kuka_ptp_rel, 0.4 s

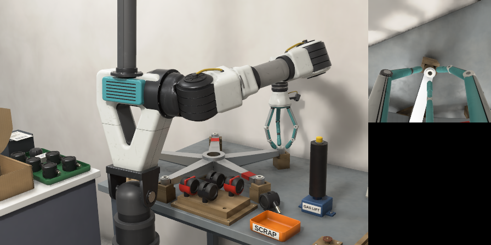R joints 109 34 -117 70 -74 80 2, 643 -199 88, -6 -5 -100, -86 -50 8, 40, tips 0 -28 200, 22 13 200, -21 13 199. Torso joints 275. Base. Camera -1116 -919 727, 81 52 -28, 54 -84 -4

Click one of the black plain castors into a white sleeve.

GRIP(63.2)
SET_thumb({thumb_x 0.0, thumb_y -2.9, thumb_z 0.0})
SET_index({index_x 5.1, index_y 3.0, index_z 0.1})
SET_middle({middle_x -6.0, middle_y 3.0, middle_z 0.0})
